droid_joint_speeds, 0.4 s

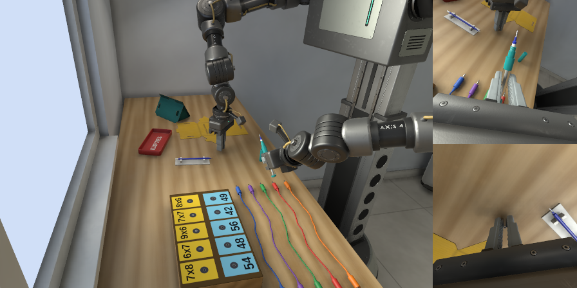R joints 78 15 -126 90 -50 -12 -141, 464 -158 771, 0 0 -100, 81 58 0, 10. L joints 49 40 -80 94 -42 13 -137, 436 94 853, -10 -80 -59, -99 3 12, 13. Torso joints 818. Base. Camera 935 707 1323, -41 -78 -48, -89 45 3

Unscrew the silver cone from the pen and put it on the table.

[-0.03, -0.02, -0.01, -0.05, 0.01, 0.01, -0.02, 0.76, 0.00, 0.00, 0.00, 0.00, 0.00, 0.00, 0.00, 1.00, 0.000, 0.000, 0.000, 0.000]
